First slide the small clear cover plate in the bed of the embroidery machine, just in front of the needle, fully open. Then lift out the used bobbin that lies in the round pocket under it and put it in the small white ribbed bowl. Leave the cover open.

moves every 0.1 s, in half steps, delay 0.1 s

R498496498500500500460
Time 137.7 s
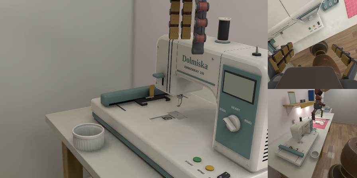C519 R527534418500600500509500400132e433435380

R496502503502498496460
R490510513505496489460
R483520524509492479500
R480524534512490471460
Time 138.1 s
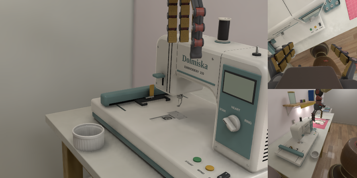C519 R526536420506600503511502401125e431435380

R475530537514488469460
R475532537516486470460
R477534538516486468460
R477534538516488468460
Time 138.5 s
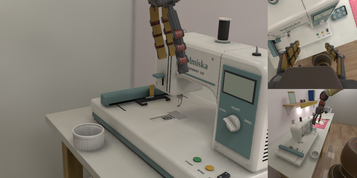C519 R522543429526596513521508403089e420433377

R475534539516488470460
R473536539516488470460
R473536537518486470460
R473536537518486470460
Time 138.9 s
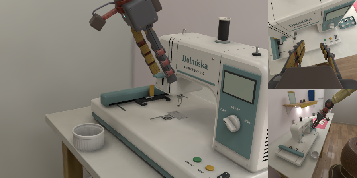C519 R517551437545585526532512406053e412434374

R476536535518488468500
R475538537518488470500
R473540541518488470500
R472542547516488472500
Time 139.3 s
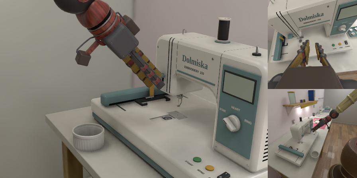C519 R513560445559569541543515411017e410437374

R473550553509488477500
R478560564502488486500
R488556563497490494500
R497544554495492495500
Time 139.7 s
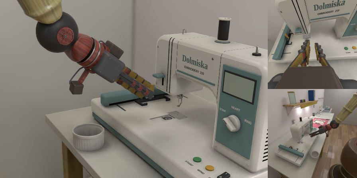C519 R508571458565559549552512415017e418444383

R500526532
R499510512
hold
hold
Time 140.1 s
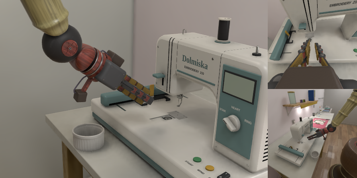C519 R508577464565559549554510417017e423448391

hold
hold
R498496498
hold
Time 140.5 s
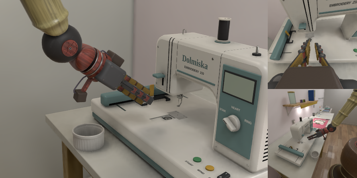C519 R508577464564559549554510417017e423448391

R499492496
hold
R498496498
hold
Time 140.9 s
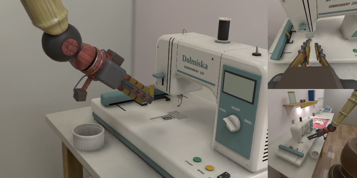C519 R508576464564559549554510417017e423448390

R500500500
R509508509502502498500
R521518523506506499500
R534532536510508499500
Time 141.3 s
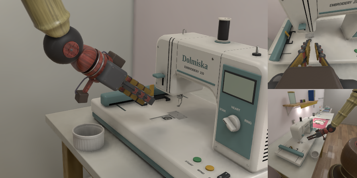C519 R510578465565558549554510416017e424449392

R543540544510510499500
R547540546510510497500
R547532544510508497500
R538526533
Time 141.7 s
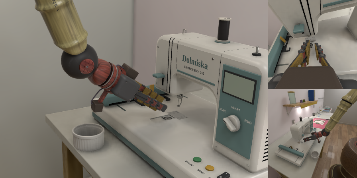C519 R520587475569554548548516414017e434458403

R530516522
R515504510
hold
hold
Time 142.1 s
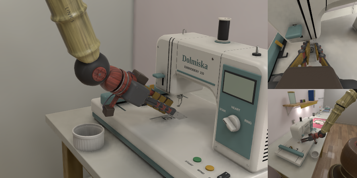C519 R525590480570553548547517413017e439464408

hold
hold
hold
R500498498
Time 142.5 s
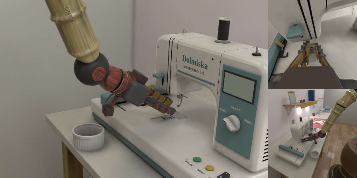C519 R525590480570553549547517413017e439464408

R504500500
R506502501
R504502500
R504502500
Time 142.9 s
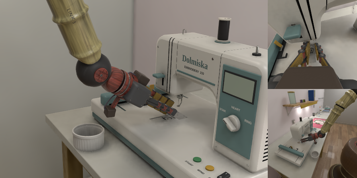C519 R526591480570553548547517413017e440464409

R504500500
R502500500
R500502500
R498502498
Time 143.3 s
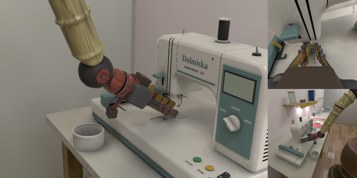C519 R527592481570553549547517413017e441465409

R498502498
R498502498
R498502498
R498496498
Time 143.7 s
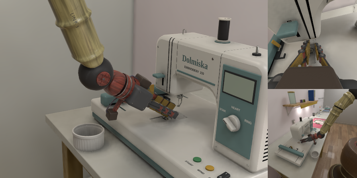C519 R527594481570553549547518414017e442466410

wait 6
R496498498
R494502497
R489502493
R481502488
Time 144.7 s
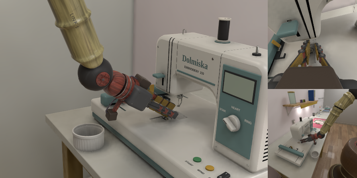C519 R527594481570552549547518414017e442466410

R472500482500500502500
R468500480
R470500482
R474500483
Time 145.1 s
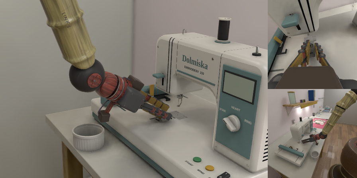C519 R522594478570553549547518414017e440465409

R480500485
R485500490
R489502493
hold
